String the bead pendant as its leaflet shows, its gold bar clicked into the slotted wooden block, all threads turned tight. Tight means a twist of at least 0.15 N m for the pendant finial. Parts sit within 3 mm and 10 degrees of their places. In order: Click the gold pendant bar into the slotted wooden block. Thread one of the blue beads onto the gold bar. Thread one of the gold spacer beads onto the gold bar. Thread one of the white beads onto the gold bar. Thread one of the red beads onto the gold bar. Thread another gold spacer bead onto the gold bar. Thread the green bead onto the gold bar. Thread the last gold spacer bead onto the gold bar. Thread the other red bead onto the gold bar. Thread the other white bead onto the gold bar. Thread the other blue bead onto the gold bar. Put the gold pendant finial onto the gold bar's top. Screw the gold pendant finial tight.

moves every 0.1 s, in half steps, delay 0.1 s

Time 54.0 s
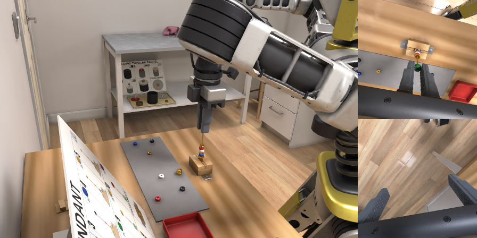C525 R555576526500600500474500404110e624526548 L519595432499600499538500408013e512518363

L500528500
L500542500
L500544500
L499538498
L500522500
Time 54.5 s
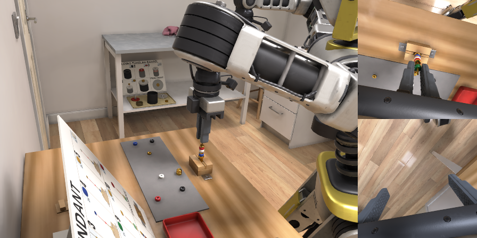C525 R555576526500600500474500404110e624526548 L519604431499600499538499408013e510523365

L498508501
hold
hold
L500500500
hold
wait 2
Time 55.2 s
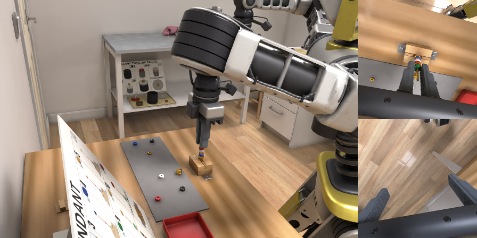C525 R555576526500600500474500404110e624526548 L519605431499600499538500408013e510523366

L500500500500500500510
hold
hold
hold
L495496497
L483484492
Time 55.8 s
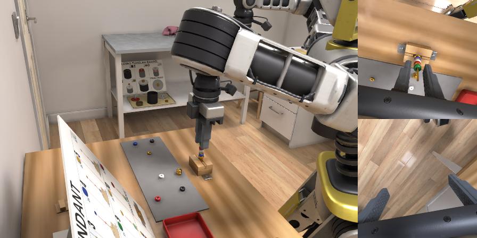C525 R555576526500600500474500404110e624526548 L518605431499600499538500407023e510523365

L466472491
L446470495
L433484507
L429514527
L431540543
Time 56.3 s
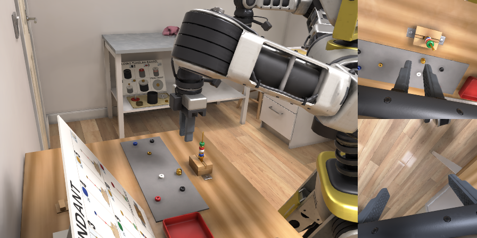C525 R555576526500600500474500404110e624526548 L504601433499600499538500408023e509525364

L432552547e486536558
L432552547
L434550546
L439546540
L452534528
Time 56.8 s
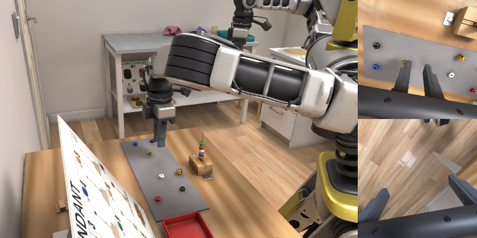C525 R555576526500600500474500404110e624526548 L485615446500600499538499408023e507537380

L467522516
hold
L497502503
hold
hold
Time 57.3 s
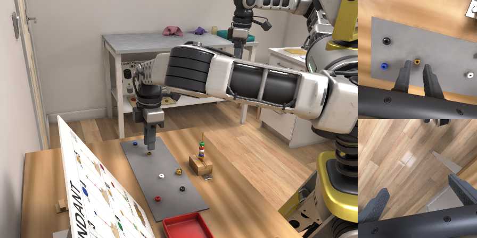C525 R555576526500600500474500404110e624526548 L483617447499600499538499408023e507540383

L500514500
L498526499
L498530499
L500526500
L500516500
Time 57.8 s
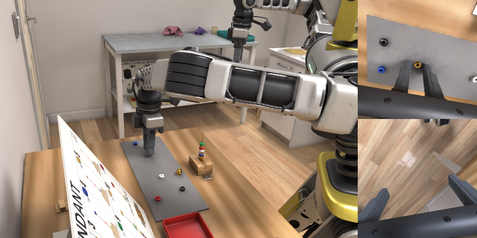C525 R555576526500600500474500404110e624526548 L482622447499600499538500408023e506543384

L500506500
hold
L500500500500500500477
L500500500
hold
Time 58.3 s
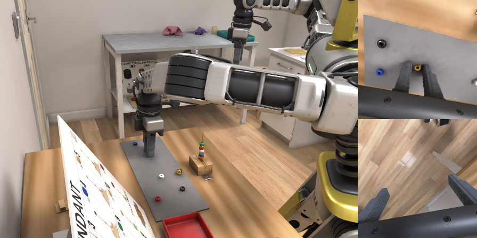C525 R555576526500600500474500404110e624526548 L482623447499600499538500408011e506544384

hold
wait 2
L502478499e502478499
L508454498
L528434490
L550426479
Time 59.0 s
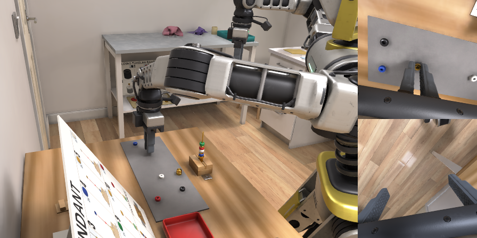C525 R555576526500600500474500404110e624526548 L484617447499600499538500408011e507537381

L563424474
L571428471
L575430472e517444458
L577434470e520446461
L580444469e520454461
